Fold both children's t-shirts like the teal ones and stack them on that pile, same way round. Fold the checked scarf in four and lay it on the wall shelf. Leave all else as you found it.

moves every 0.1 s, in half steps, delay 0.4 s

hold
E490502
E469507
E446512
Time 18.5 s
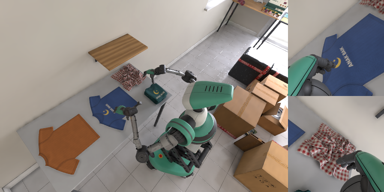C553 R540755493501600500425500567096t515488623i521606624m504606625r487607622l472604602e632743500 L489766400501600500575499434096t515512623i521394624m504394625r487393622l472396602e531774327

E438513
E452510
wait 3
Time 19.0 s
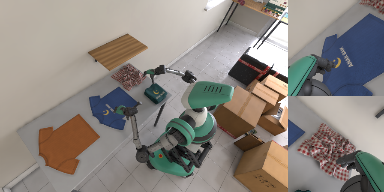C553 R540755493501600500425500567096t515488623i521606624m504606625r487607622l472604602e632743500 L489766400501600500575499434096t515512623i521394624m504394625r487393622l472396602e531774327

hold
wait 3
B500502500
B501507500
B501514500
B502520500
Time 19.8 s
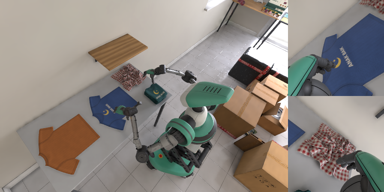C553 R540755493501600500425500567096t515488623i521606624m504606625r487607622l472604602e632743500 L489766400501600500575499434096t515512623i521394624m504394625r487393622l472396602e531774327

B502525500
B502531500
B503536499
B504541499
B504546500
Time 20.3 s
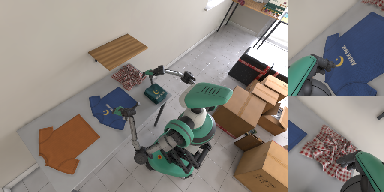C553 R536755489500600500425500567096t515488623i521606624m504606625r487607622l472604602e628743496 L485766396501600499575499434096t515512623i521394624m504394625r487393622l472396602e527774323

B504551500
B504554500
B505558500
B505561499
B505564499
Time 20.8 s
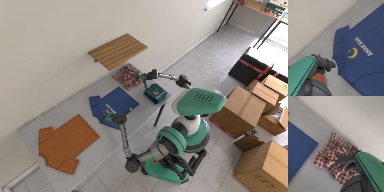C553 R521755475500600500425500567096t515488623i521606624m504606625r487607622l472604602e613743482 L470766382501600499575499434096t515512623i521394624m504394625r487393622l472396602e512774309

R499500499 L499500499 B505566500
B506567500
B506568499
B506569499
B505569499
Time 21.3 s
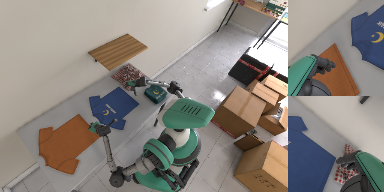C553 R495756450500600500426500567096t515488623i521606624m504606625r487607622l472604602e585743454 L444766357501600499575499434096t515512623i521394624m504394625r487393622l472396602e483774281

B505568500
B506567500
B506565500
B505563499
B505561499
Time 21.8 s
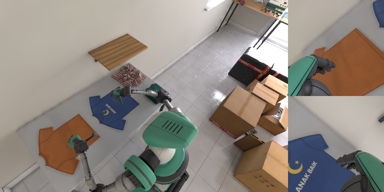C553 R471756426501600500426501567096t515488623i521606624m504606625r487607622l472604602e563743433 L419766334501600499575499433096t515512623i521394624m504394625r487393622l472396602e461774261

B505558499
B504554500
B504550500
B504545500
B504540500
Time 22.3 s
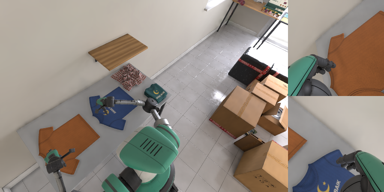C553 R445756402501600500426501567096t515488623i521606624m504606625r487607622l472604602e538743409 L393766309501600500574499433096t515512623i521394624m504394625r487393622l472396602e435774236

B503535500
B502530499
B502525500
B502519500
B501513500
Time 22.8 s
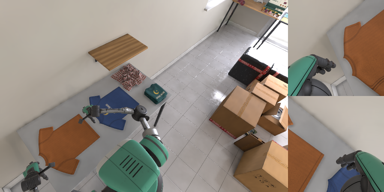C553 R426755384501600500426500567096t515488623i521606624m504606625r487607622l472604602e518743390 L374766291501600500574499433096t515512623i521394624m504394625r487393622l472396602e416774218

B500507500
hold
hold
hold
hold
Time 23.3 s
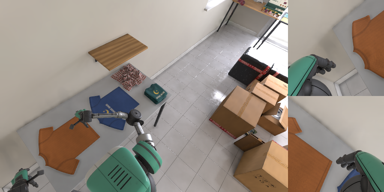C553 R417755375501600500426501567096t515488623i521606624m504606625r487607622l472604602e509743382 L365766282501600500574499433096t515512623i521394624m504394625r487393622l472396602e407774209

hold
hold
hold
hold
R506504497t500503501i500499500m500499500r500498500l500499501 L511500506t500497501i500501500m500501500r500502500l500501501e496490490
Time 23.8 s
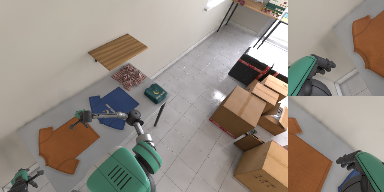C553 R417755375501600500426500567096t515488623i521606624m504606625r487607622l472604602e509743381 L365766282501600499574499433096t515512623i521394624m504394625r487393622l472396602e407774209

R512508492t500509502i500496501m500498500r500495500l500496502 L523500514t500492502i500504501m500502500r500505500l500504502e495484483
R519514488t500504501i500496501m500495500l500497502 L537502520t500496501i500504501m500505500l500503502e495484486
R525520486t500507502i500492502r500494500l500495502 L547506525t500491502i500508502r500507500l500505502e494482484
R528528486t500517503i500487502m500493501 L551512527t500499500i500504500m500502500r500502500l500498499e495490491
R525530486500498500500t500504500i500495500m500497500r500496500l501500500 L548514527t500496500i500505500m500505500r500505500l500501501
R523532487t500498499m500495500r500495500l500498501 L547516525m500505500r500505500l500504502
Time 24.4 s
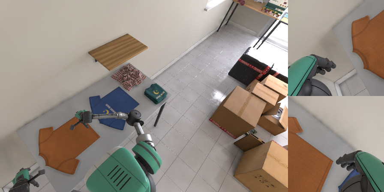C553 R418756374501600500426500567096t515491624i521604625m504606625r488604622l472603603e510743382 L367766284501600499574499433096t515509624i521396625m504395625r488395622l472397603e406772207

R522534486t500495498i500501499m500496500r500495500l500495503 L548520524t500498499i500504500m500507500l501507503
R521536487i500498500m500496500r500495500l500494503 L547524522501500501500t500497499i500504500m500505500r500505500l501507503
R521538487t500504499i500496500m500493500r500495500l500494503 L546526521t500495500i500504500m500505500r500505500l500507503
R520540490t500508500m500496500r500495500l500498501 L543526521t500495500i500504500m500505500r500505500
R518542490499498501500t500510500i500495500m500494500r500495500l500496501 L541528519t500494500i500504500m500507500r500505500l500507501
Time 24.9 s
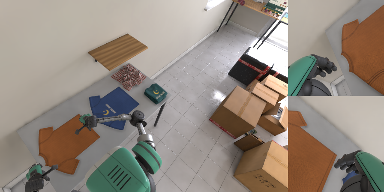C553 R424764370500600500425500567080t515501626i521594626m504598626r488597622l472599605e517748383 L380769291501600499575499433084t515502625i521404626m504402625r488403622l472400605e405771206

R518544490t500503500m500495500r500495500l500494501 L543530518500498500500i500504500m500505500r500505500
R516544488t500504500i500494500m500493500r500495500l500493501 L543532518t500493500i500506500m500507500r500505500l500504500
R515546489i500491500r500495500l500494500 L540538518r500505500l500504500
R515552489t500505500i500490500m500493500r500495500l500495500e521512497 L537546515t500493500i500506500m500507500r500505500l500506500
R513558491t500509500i500496500r500495500l500496500 L538554512i500505500r500505500
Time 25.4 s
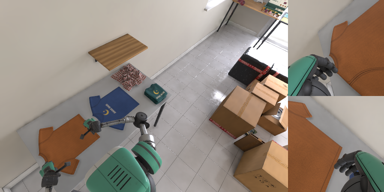C553 R430776367500600500425500566067t515507625i521589626m504590626r488588622l472590609e525754383 L393777297500600500575500434069t515495624i521411626m504411625r488411622l473413609e408776210

R512558492t500510500i500495500m500495500r500495500l500495500 L536560511t500496500i500505500m500505500r500505500l500505500
R510548493t500503500i500495500m500494500r500495500l500495500 L528552510t500496500i500505500m500505500r500505500
R507534496t500503500m500494500r500495500 L519538507t500496500i500505500m500505500r500505500
R503520497t500507499i500495499m500497499 L511520503t500496500i500505500m500504500r500504500l500501500
Rt501515497i500493498m500496499 Lt500498500i500502500m500501500
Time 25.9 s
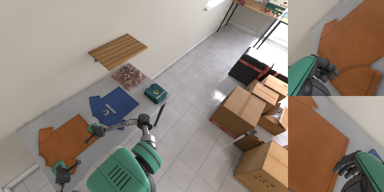C553 R434790364500600500425500566051t515514625i521579626m504580626r488581622l472581609e531759381 L404790301500600500575500434052t515487624i521419626m504420625r488419622l473420609e413781209

Rt500501500i500499500m500499500 L500500500t500491499i500505499m500503499
Ri500503500 Lt500499500i500501500m500501500
Ri500504501 L499500499t500496500i500503500m500502500
R500506500m500501500 L499506499t500502500i500499500m500499500
R500512500 L500512500i500499500m500499500
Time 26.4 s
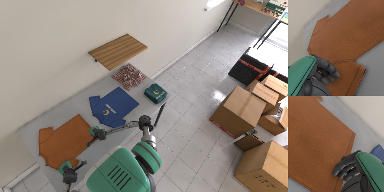C553 R435797363500600500425500566034t515524624i521571625m504574625r488575622l472577609e532760381 L408797302500600500575500434042t515482624i521425626m504425625r488425622l472423609e415782208

R500514500 L500516500
R500514500 L500514500
R501512499 L501510499
R501508499 L501508499
L500508500
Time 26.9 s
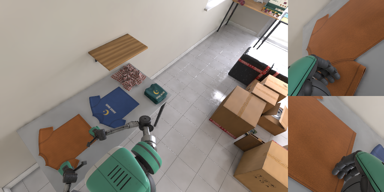C553 R435798364500600500425500566039t515520625i521574626m504574625r488575622l472577609e532761381 L408798302500600500575500434038t515479624i521427625m504426625r488425622l472423609e415782207

Lt500502501
Ri500501500
L500506500
L500504500
Rt500499499 Lt499503501
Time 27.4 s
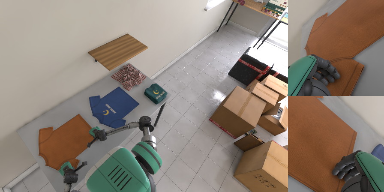C553 R435800364499600501425499566039t515520625i521574625m504574625r488575622l472577609e533762380 L408800302500600500575500434038t515479624i521426625m504426625r488425622l472423609e416782206

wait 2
L500506500
Rm499500501 Lt499504500
Ri501501500
Rr500498500l500498500
Rt500505500i500498500m500499500r500494500l500494500
Rt501508500i500496500 Lt500504500
Rt501510499i500494500m501498500 Lt500501500i500502500m500502500r500502500l500502500
R500506500t501515496i500490498m500495499r500497500l500498500 Lt500494500i500503500m500501500r500506500l500506500
Rt501515496i500490498m500494499r500497500l500497500 L499504501t501485498i500507499m500503500
R500506500t500510497m500494499r500496500l500496500 Lt502474493i500513497m500506498
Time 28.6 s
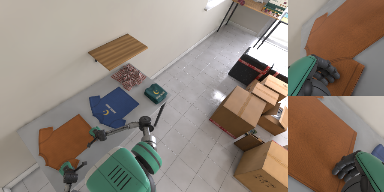C553 R435800364499600501425499566039t515520624i521574625m504574625r488573622l472575609e533762380 L408800302500600500575500434039t515480624i521426625m504426625r488425622l472423609e416783206

R499506501t500506499i500495499m500496500 L497506503t503468488i500517495m500510497r500503500l500503500
Rm500497501r500497500l501496500 Lt502478492m500509498r500504500l500505500
R500504500t500503500i500496500m500498501r500497500 L499502501t501492498i500507499r500505500l500505500
R501506501m500498501r500497500l500497500 L499502501t500498500r500505500l500505500
R500506503t500504499i500496500m500497500r500497500l500497500 L499504501t500499501m500502501r500505500l500504500
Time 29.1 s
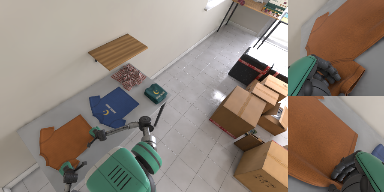C553 R435800364499600500425499566011t516539620i521563623m504567623r488567622l472569609e533762380 L408800302500600500575500434021t516467622i521433624m504429625r488431622l472429609e416783207

Ri500496499m500497500r500497500l500497500 L497506503t500499501i499505499m500502501r500504500l500504500
R499508501t500505499i500496499m500497500r500497500l500497500 Li499505499m500502501r500503500l500503500
Rt500506498i499495499 L499506501i500505499m500502500r500503500l500503500
R499506501t501509497i499493498m500497500r500498500l500498500 Lt501494498i500506499m500502500r500503500l500503500
Rt501514494i499491497m500496499r500498500l500498500 L497506503t501493498i500507499m500503500
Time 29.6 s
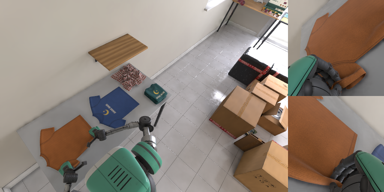C553 R434800364499600500425499566003t516542620i521558623m504562623r488561622l472563609e532762380 L407801303500600501575501434000t516455619i521441623m504438623r488438622l472436609e416783207

R498508504t502517492i500488496m500495499 Lt502489495i499509497m500503499
Rt502520490i500486495m500494498r500498500l500498500 Lt502484493i499512496m500505499r500502500l500502500
Rt502521490 L496508501t503481491i499513495m500505499
R498508504t502522489i499485494m501494498r500498500l500498500 Lt503479489i500515494m500505498
R497508503 L496506501t503477488i500516494m500505498r500502500l500502500
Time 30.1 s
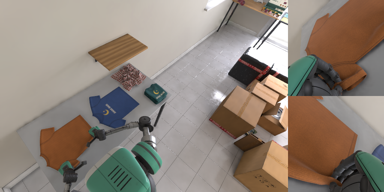C553 R434800364499600500425499566000t516543620i520558624m504558623r488557621l472559609e532762380 L407801303499600501575501434000t516456621i521443624m504442623r488442622l472440609e416783207

R497508503t502523489i499484494m501494498r500498500l500498500 Lm500505498
Ri499483494m500494498 L497508503r500502500
R499506501t502523488 Lt503477487i498517493m501505498r500502500l501502500
Rt502524488i498482493m500493497r500499500l500499500 L499506501
Ri497482493m500492497r500498500l500498500 Lt502476487
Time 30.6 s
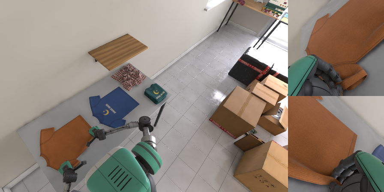C553 R434800365499600500425499566000t517543621i521558624m505557624r488555621l472557609e532762380 L406801303499600501575501434000t516455621i522442624m504445623r488445622l472443609e416783207

Lm500505498
Rt504525487 Li497517493
R501508501i498482492m500491496r500499500l500499500 Li497518493
Lt502476487r500501500l500501500
Lm500505498
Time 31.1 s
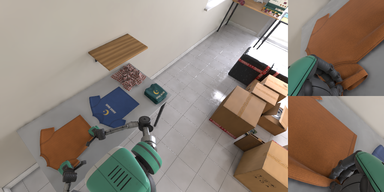C553 R433800365499600500425499566000t515544621i522556625m504556624r488553621l472555609e532762380 L406801304499600501575501434000t517455621i523443625m505446623r488447622l473445609e416783207

Rr500499500l501499500
hold
Lt502476487m501506498
R501504501 L498496504
R501500501 L495484507r500501500
R501492504i498481492 L490466509499500499500t502475487i495518492m500506497l500501500
R500486506500500497500 L487454512
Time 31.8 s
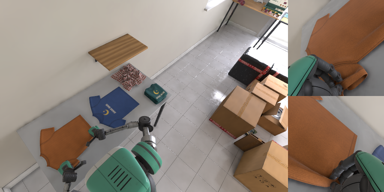C553 R433800365499600500425499566000t515544621i522556625m503556624r488551621l473553609e532762380 L406801304499600501575501434000t517454621i524443625m504446623r488448622l473446609e416783207

R498484504t505525487 L484454515i497519492
R497484503499500499500 L481460517499500499500i501521492
R496486504496500496500 L478466520497500497500m501507497r500501500
R494488505495500494500t505525487r500499500 L473468524495500494500t504475486l500501500
R493488507492500491500l500499500 L467470527493500493500
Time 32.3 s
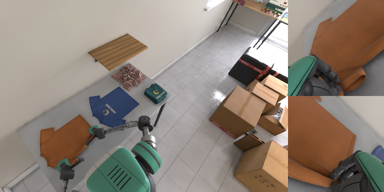C553 R433798366501600500425500566000t514545621i522556625m503555624r488551621l473553609e531761380 L404793306500600500575500434000t515453621i517442625m504446624r488449622l473447609e413783213

R491488508492500491500m502491496 L466472528493500493500i504522491m501508496
R490490509492500491500t505525486 L466476531495500494500
R490492509492500488500i497481491 L463480533495500494500
R490494509493500490500 L463488533493500493500
R490496509492500491500m500490496 L464494532493500493500
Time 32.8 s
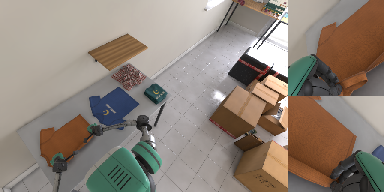C553 R432794367506600495425508566000t514545621i522556625m503556624r488550621l473552609e528760381 L396784312505600495575493434000t516453621i516442626m504446624r488450622l473448609e408780225

R490500509492502491500 L463502531493500493500
R490500509492500491500 L461510532493500493500
R488502511492500491500 L463518533493500493500
R488502511492500491500 L464522532495500494500
R488504511492500491500 L467526529496500493500
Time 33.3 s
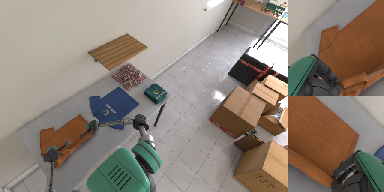C553 R429793369515598487426520565000t513545621i519557625m504556625r488550621l473552609e522758381 L387780321512599489574483435000t516453621i516442626m504446624r488450622l473448609e404775238

R490504509493500493500 L470528524495500494500
R490508509493500493500 L473532521495500494500
R491512508493500493500 L478538520496500496500
R493512507495500494500 L484534515497500497500
R494510505497500497500 L490524507497500497500
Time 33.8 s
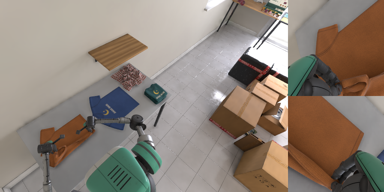C553 R426794372524595480429531563000t513545621i519557625m504556625r488550621l473552609e516757379 L377786329520596482572473436000t516453621i516442626m504446624r488450622l473448609e403771248

L496512504
hold
hold
R500500500
hold
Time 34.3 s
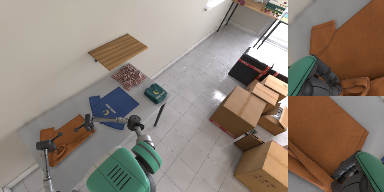C553 R424796373529593475430538561000t513545621i519557625m504556625r488550621l473552609e512757378 L372795333524595478571468437000t516453621i516442626m504446624r488450622l473448609e403770253

Rt505520490i501483493m501492496r500501500l500501500 L500500500501500501500t503480490i503519492m500506497r500499500l500499500
R501498499503500503500t503506498i501492497m500497499r499505500l499505500 L500500500503500503500t501494498i504512496m500502499r500496500l500496500
R500498500505500506500t502491502i501501499m500503500r500508500l498509500 L500502500504498504500t499510502i504501499m500495501r500493500l500491500
R500500500507500507500t501491503i499501500m500502500l500505500 L500502500505498506500t498510503i502502499m500497501l500494500
R497500500508500509500t501484503i499507500m500508500r500509500l500508500 L497502500505500506500t497517503i501496499m500491501r500492500l499491500
R496500501509500510500t500492502i500504501m500503501r500504500l501503500 L494502503507500507500t499508501i501497500m500498500r500497500l500498500
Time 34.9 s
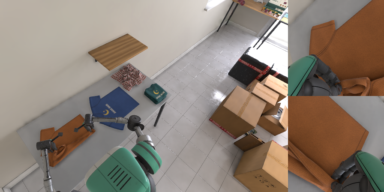C553 R424796373528593476430537561000t514545621i521556625m504556625r488550621l473552609e512757378 L372795333523595479571469437000t516453622i517442626m504446624r488449622l473447609e403771252

R494500503508500509500t500492500i500507500m500506500r500507500l500508500 L493502504507500507500t500508500i500493500m500494500r500493500l500493500
R494500505508500509500t500499500i500501500m500501500r500502500l500503500 L494502505505500506500t500500499i500499501m500499500r500498500l500499500
R494500505509500510500t500495500i500506500m500506500r500507500l500507500 L493502507505500506500t500505500i500494500m500494500r500493500l500493500
R493500507508500512500t500499500i500501500m500501500r500501500l500502500e510496505 L491502508507500507500t500501500i500498500m500498500r500498500l500498500
R487500512509500510500t500494500i500506500m500506500r500506500l500506500 L487500512509500510500t500507500i500493500m500493500r500493500l500493500
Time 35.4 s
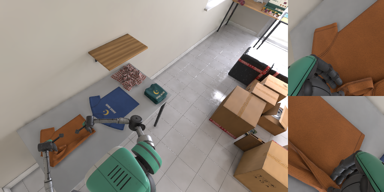C553 R423796374521596482428528563015t515532625i521561625m504562625r488561621l472562609e514758379 L371795334518597484573476436013t515468625i521440625m504439625r488440622l472437609e404772250

R479500519511500512500t500499500i500501500m500501500r500501500l500501500 L479500519511500512500t500501500i500498500m500499500r500499500l500499500
R472500523511500512500t500494500i500506500m500506500r500506500l500506500 L473502524511500512500t500506500i500494500m500494500r500494500l500494500
R470500527511500512500t500499500i500501500m500501500r500501500l501501500 L469502528511500512500t500501500i500499500m500499500r500499500l500499500
R470498527511500512500t500495500i500504500m500504500r500504500l501505500 L470500527511500512500t500505500i500495500m500495500r500495500l500495500
R473498524508500512500t500499500i500501500m500501500r500501500l500501500 L475498520509500510500t500501500i500499500m500499500r500499500l500499500
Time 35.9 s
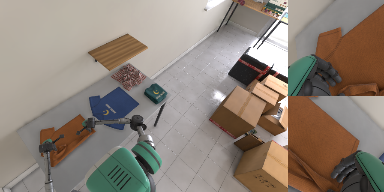C553 R420797377511599491426514565026t515527624i521567625m504567625r488568621l472570609e516758379 L368796337510599491575487435025t515473624i521433625m504433625r488433622l472430609e404773249

R476492519t500497500i500503500m500503500r500503500l500503500 L481492517t500504500i500497500m500497500r500497500l500497500
R479484519t500499500i500501500m500501500r500501500l500501500 L482484516t500502500i500499500r500499500
R479474519t500498500i500502500m500502500r500502500l500502500 L486476515t500503500i500498500m500498500r500498500l500498500
R481468517i500501500m500501500r500501500l500501500 L488470513
R484462515t500498500i500501500m500501500r500501500l500501500 L489462512m500499500
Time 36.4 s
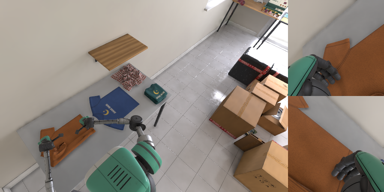C553 R412797384501600499425501566034t515522624i521571626m504571625r488572621l473574609e514759378 L360796344500600500575500434033t515477624i521429625m504429625r488428622l472426609e404772251

R487458512i500501500m500501500r500501500 L491456511i500499500r500499500
R491460511 L495460507
R494468508 L498470504
R496482504 L499482501e493488501
L500494500
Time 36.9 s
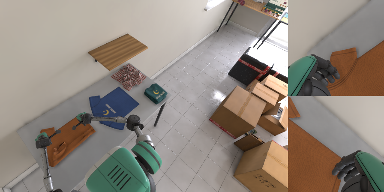C553 R407790388501600499425501566038t515521624i521573626m504573625r488574621l472576609e509756378 L356790348500600500575500434038t514480624i521427625m504427625r488426622l472424609e403768256

hold
hold
L510498491
L521498479497500497500
L533500468496500496500
